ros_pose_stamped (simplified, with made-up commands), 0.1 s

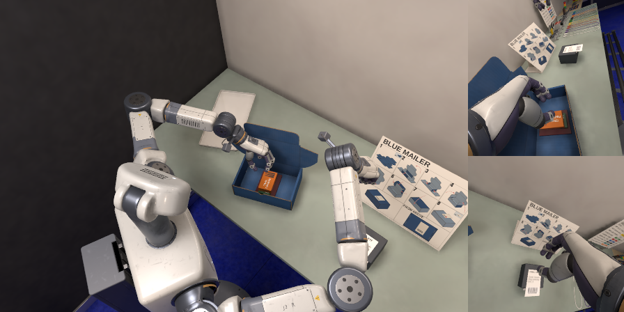R 634 -16 341, -9 -1 -100, 100 5 -9, 22, tips 15 28 125, 24 66 126, 6 66 125, -10 40 66, -21 39 59. L 432 255 193, -6 -28 -96, -87 48 -9, 26, tips 15 -26 124, 24 -67 125, 6 -68 125, -10 -40 66, -22 -39 60. Base. Camera 163 -459 1352, 14 57 -81, 91 -40 -12
right_pose: {position: {x: 0.6344, y: -0.0159, z: 0.3414}, orientation: {x: -0.689, y: -0.723, z: 0.032, w: 0.028}}
right_gripper: {position: 0.0223}
right_thumb: {thumb_x: 0.0151, thumb_y: 0.0284, thumb_z: 0.1247}
right_index: {index_x: 0.0240, index_y: 0.0656, index_z: 0.1258}
right_middle: {middle_x: 0.0062, middle_y: 0.0656, middle_z: 0.1254}
right_ring: {ring_x: -0.0098, ring_y: 0.0403, ring_z: 0.0658}
right_little: {little_x: -0.0210, little_y: 0.0393, little_z: 0.0594}
left_pose: {position: {x: 0.4316, y: 0.2547, z: 0.1930}, orientation: {x: 0.497, y: -0.856, z: 0.109, w: 0.096}}
left_gripper: {position: 0.0259}
left_thumb: {thumb_x: 0.0150, thumb_y: -0.0264, thumb_z: 0.1239}
left_index: {index_x: 0.0236, index_y: -0.0670, index_z: 0.1252}
left_middle: {middle_x: 0.0063, middle_y: -0.0676, middle_z: 0.1249}
left_ring: {ring_x: -0.0098, ring_y: -0.0403, ring_z: 0.0661}
left_little: {little_x: -0.0216, little_y: -0.0390, little_z: 0.0599}
base: {forward: 0.0000, left: 0.0000, turn_left: 0.000}

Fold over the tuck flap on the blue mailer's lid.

right_pose: {position: {x: 0.6343, y: -0.0159, z: 0.3418}, orientation: {x: -0.689, y: -0.724, z: 0.033, w: 0.028}}
right_gripper: {position: 0.0222}
right_thumb: {thumb_x: 0.0150, thumb_y: 0.0285, thumb_z: 0.1246}
right_index: {index_x: 0.0239, index_y: 0.0657, index_z: 0.1258}
right_ring: {ring_x: -0.0099, ring_y: 0.0404, ring_z: 0.0651}
right_little: {little_x: -0.0214, little_y: 0.0394, little_z: 0.0587}
left_pose: {position: {x: 0.4314, y: 0.2546, z: 0.1933}, orientation: {x: 0.497, y: -0.856, z: 0.109, w: 0.096}}
left_gripper: {position: 0.0260}
left_thumb: {thumb_x: 0.0152, thumb_y: -0.0261, thumb_z: 0.1239}
left_index: {index_x: 0.0236, index_y: -0.0672, index_z: 0.1253}
left_middle: {middle_x: 0.0063, middle_y: -0.0677, middle_z: 0.1249}
left_ring: {ring_x: -0.0098, ring_y: -0.0406, ring_z: 0.0659}
left_little: {little_x: -0.0205, little_y: -0.0388, little_z: 0.0594}
base: {forward: -0.0002, left: -0.0005, turn_left: 0.004}
